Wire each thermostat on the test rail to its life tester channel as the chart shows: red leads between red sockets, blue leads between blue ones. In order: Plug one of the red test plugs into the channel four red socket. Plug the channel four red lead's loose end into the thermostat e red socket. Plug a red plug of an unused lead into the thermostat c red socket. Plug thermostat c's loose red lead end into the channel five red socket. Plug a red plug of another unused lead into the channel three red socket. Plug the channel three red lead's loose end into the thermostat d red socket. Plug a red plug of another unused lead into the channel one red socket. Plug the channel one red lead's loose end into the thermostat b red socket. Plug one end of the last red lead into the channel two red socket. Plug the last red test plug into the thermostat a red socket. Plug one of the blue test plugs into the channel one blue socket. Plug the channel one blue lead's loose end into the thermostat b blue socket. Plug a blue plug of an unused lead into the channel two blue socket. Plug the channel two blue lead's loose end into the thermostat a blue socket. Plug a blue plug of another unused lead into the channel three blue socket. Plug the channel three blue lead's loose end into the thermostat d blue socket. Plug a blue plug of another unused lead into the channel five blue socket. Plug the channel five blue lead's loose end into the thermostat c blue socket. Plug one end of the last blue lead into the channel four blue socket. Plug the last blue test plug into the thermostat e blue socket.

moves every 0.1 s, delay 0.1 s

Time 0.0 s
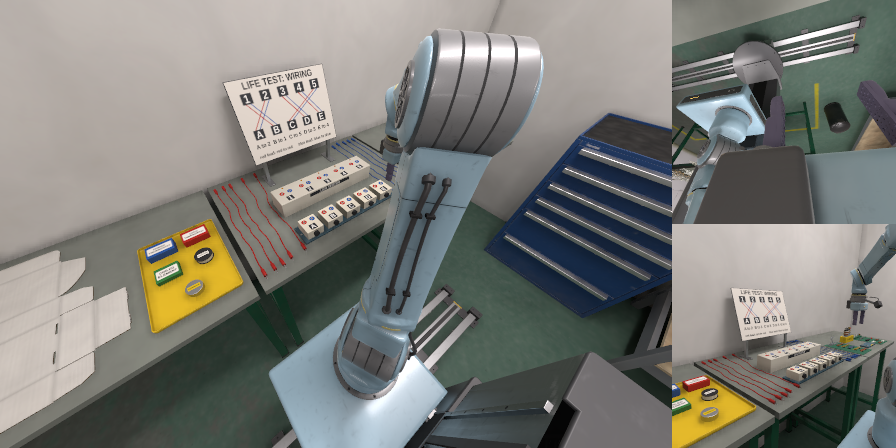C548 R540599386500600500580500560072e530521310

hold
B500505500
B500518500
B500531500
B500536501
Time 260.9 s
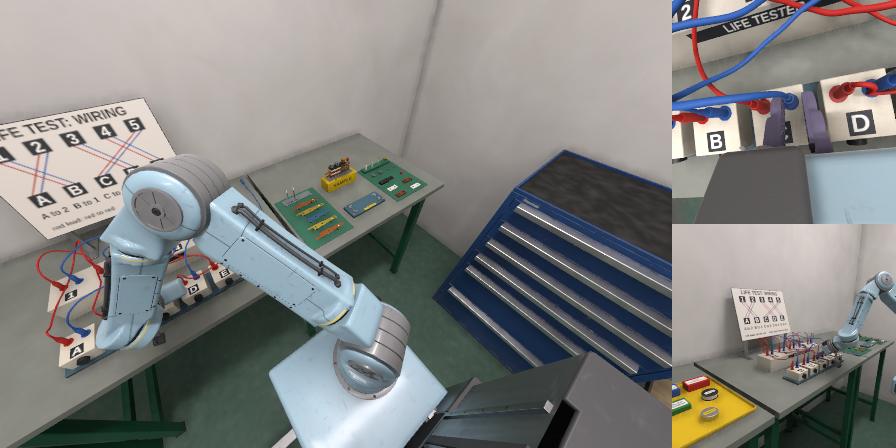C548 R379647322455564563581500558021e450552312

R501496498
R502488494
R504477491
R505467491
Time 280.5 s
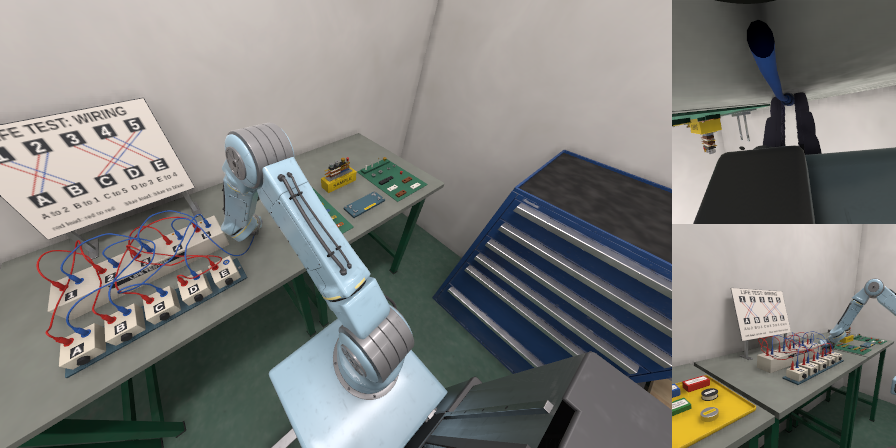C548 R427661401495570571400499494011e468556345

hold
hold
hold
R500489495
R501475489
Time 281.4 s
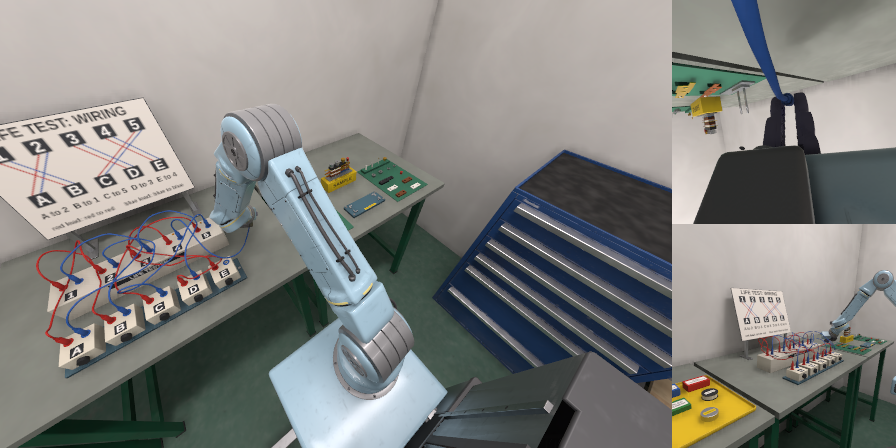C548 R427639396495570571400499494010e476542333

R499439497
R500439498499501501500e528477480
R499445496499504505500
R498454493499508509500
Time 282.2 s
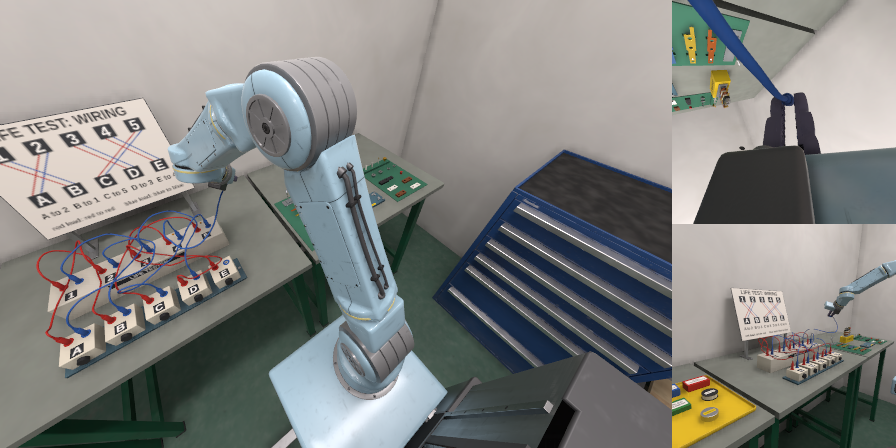C548 R425599386490571569407468519010e493526315

R493493473495519523500
R494496475495518523500
R493498475495518523500
R493499475494518523500
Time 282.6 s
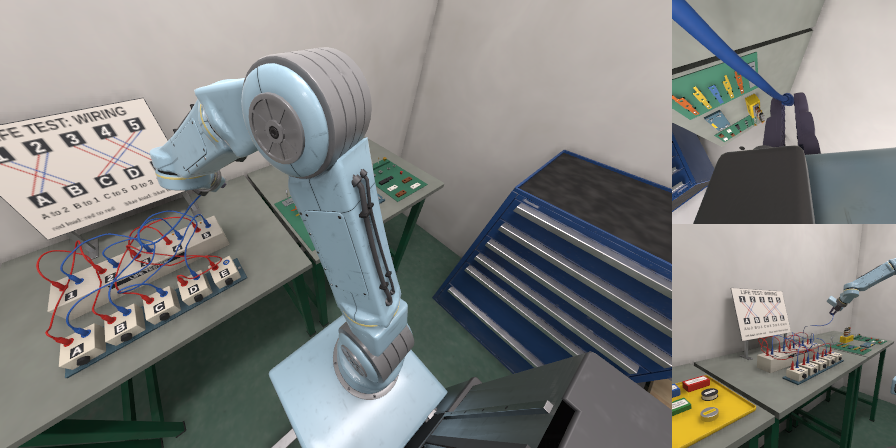C548 R422597375483571568433441545010e496524308

R494499476493518522500
R494499477493519522500
R494500477492519523500
R494500477492519523500
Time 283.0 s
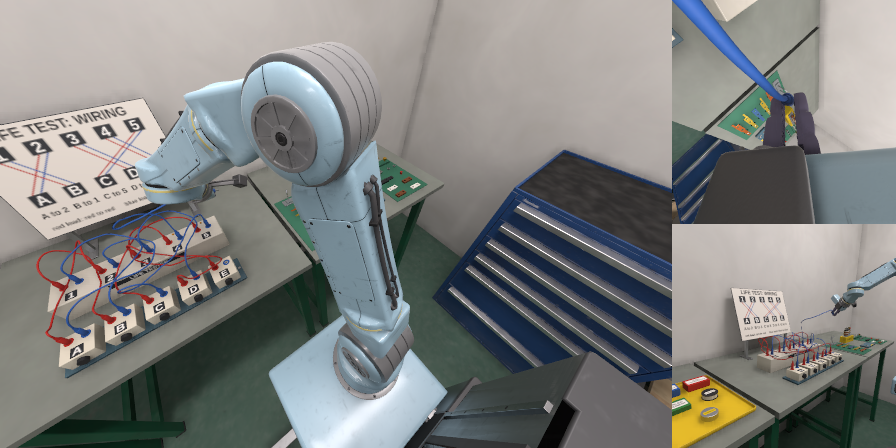C548 R419596364477572566472431566010e498522303

R494501477491519522500
R493503477491518522500
R494509478491518522500
R495514481490519522500
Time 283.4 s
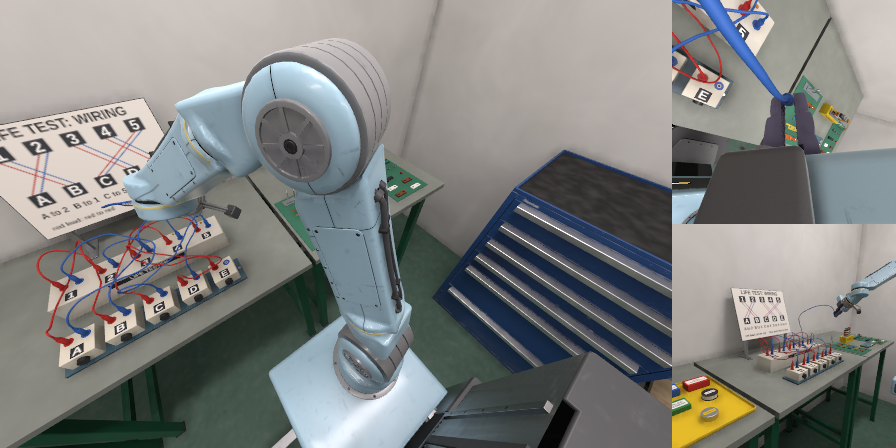C548 R417598354471571563515438577010e499521300

R496518486490518520500
R497521489490517519500
R498522492490516519500
R498523495490515518500
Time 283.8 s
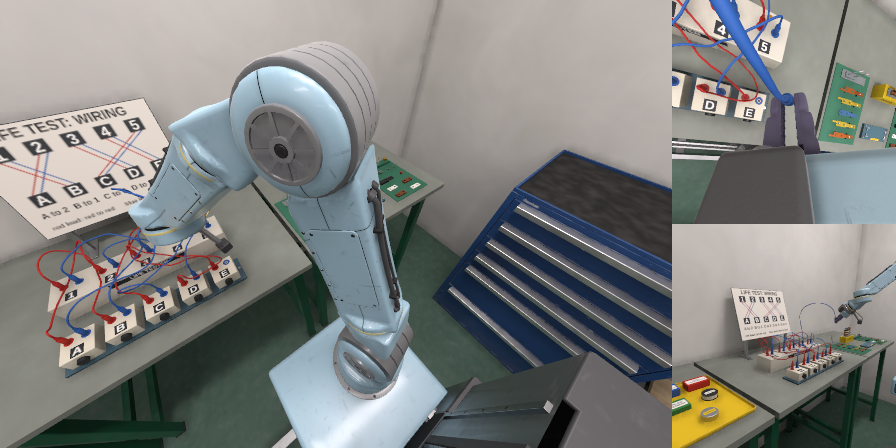C548 R415607349465571561552460576010e496522300

R499524496491514516500
R499527498491514516500e487506512
R499529499491514516500e487508519
R500532500491513514500e484510523
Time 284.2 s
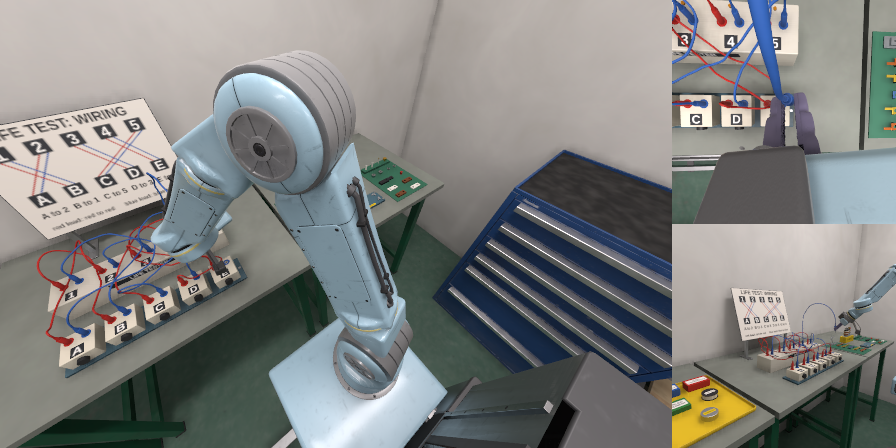C548 R415619348461570559574486566010e490525306

R499534499492510512500
R499536499495507508500
R500535500
R500527500
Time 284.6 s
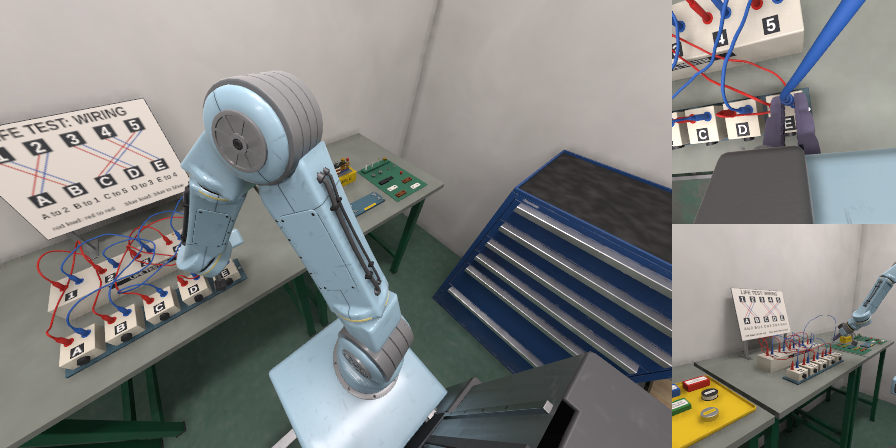C548 R414634348458570558581499559010e481531315

R500518500
R500510500
hold
R501500500
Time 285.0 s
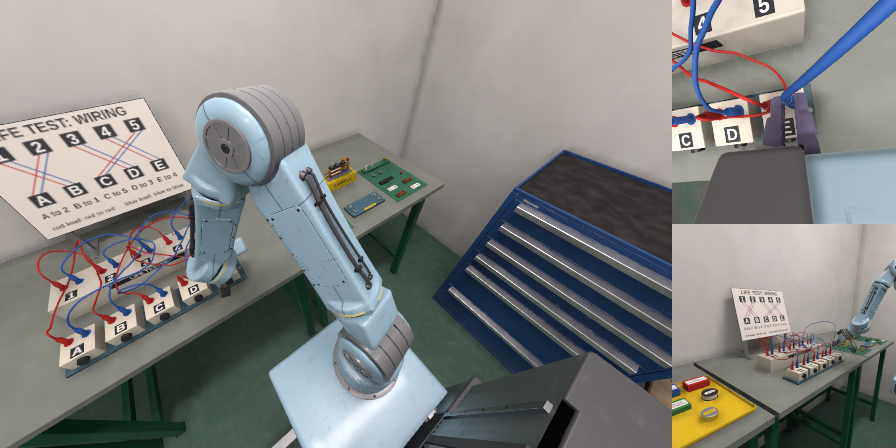C548 R414640348458570558581499559010e477534319

hold
R500500500
hold
hold
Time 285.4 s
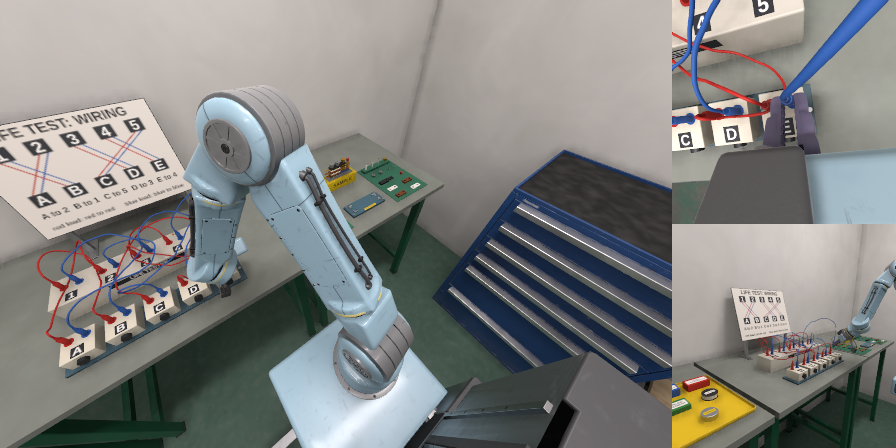C548 R414639348458570558581499559010e477534319

R500505501499500501500
R501510501499500502500
R501511501499501502500
R500510500
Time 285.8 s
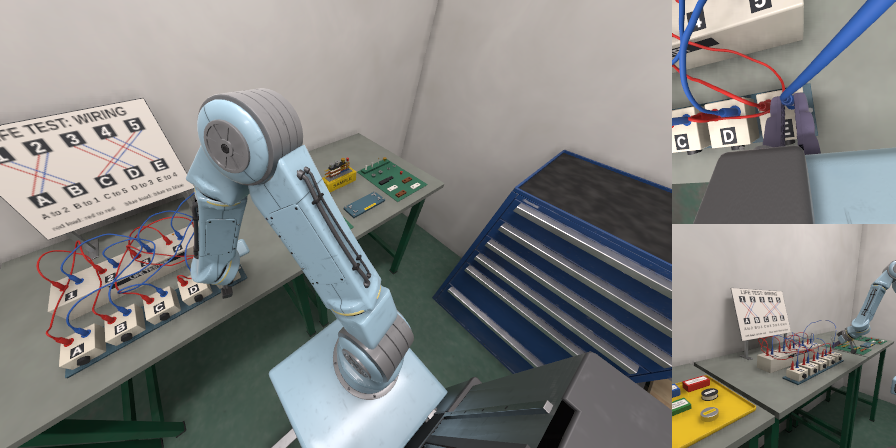C548 R415643348457570558581502558010e476536321

R500509499
R500508499
R500507500
R500507500
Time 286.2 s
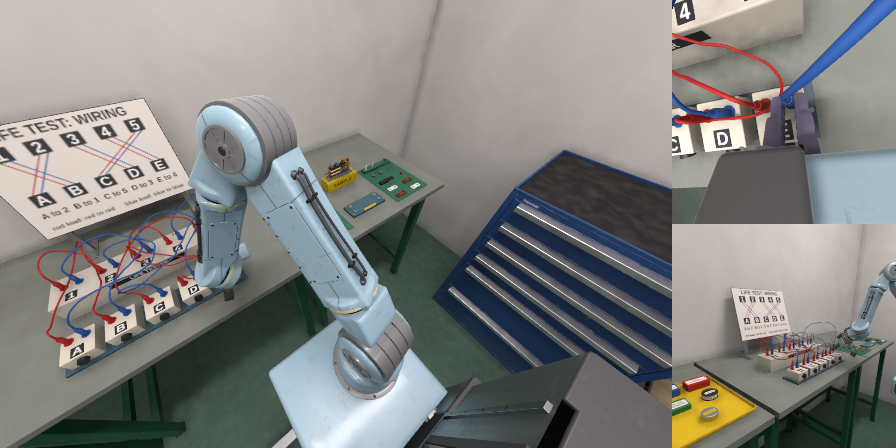C548 R414646348457570558581502558010e473538324

R500506500
hold
hold
R500504500
R500507500
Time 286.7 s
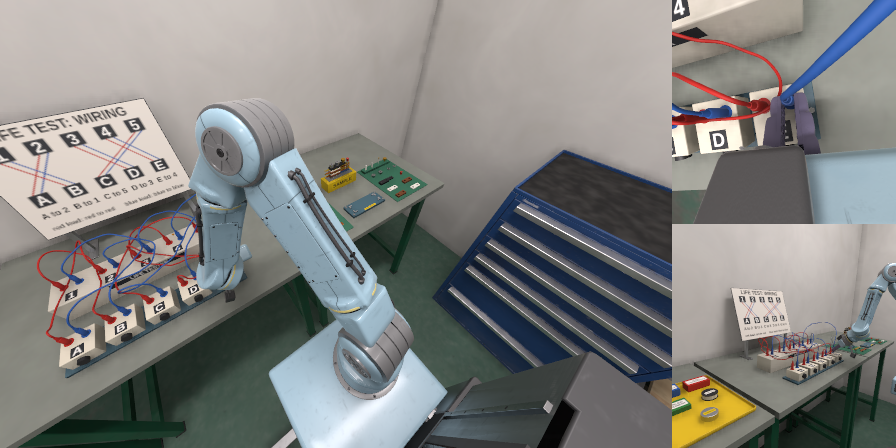C548 R414647348457569558581502558010e472539324

R500510500
R500512500
hold
R500506500
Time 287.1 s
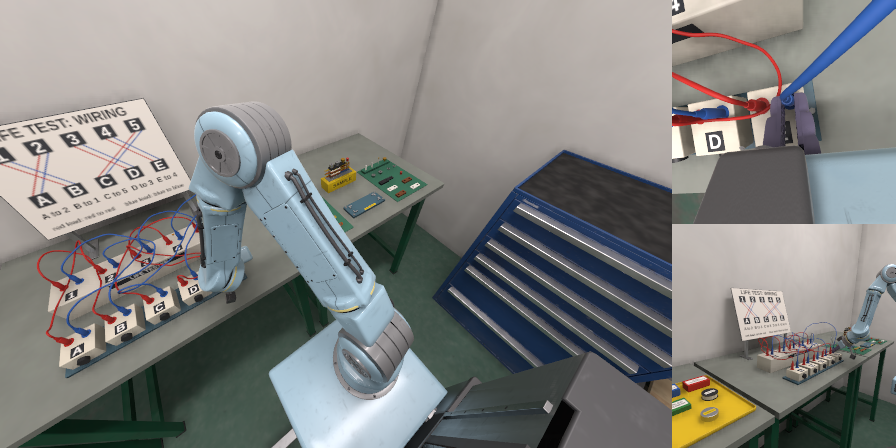C548 R414649348457568559581502558010e470540325

R500502500
R500499500
hold
R500498500
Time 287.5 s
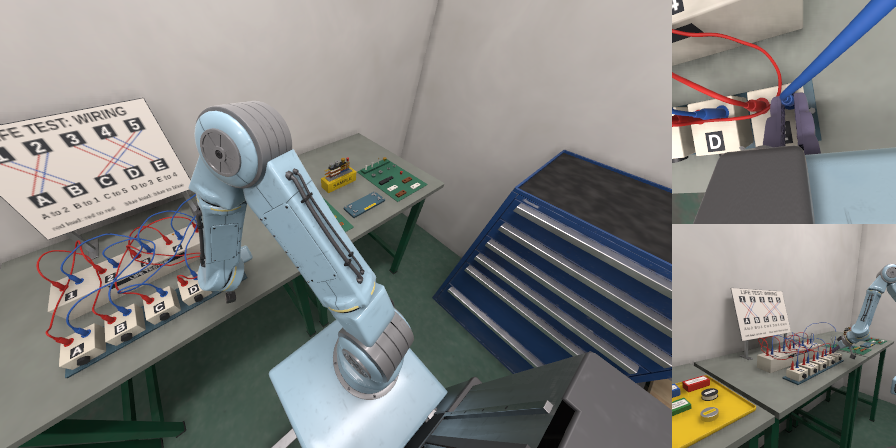C548 R415649348457570558581502558010e472540325

hold
hold
R500498500500500500510
hold
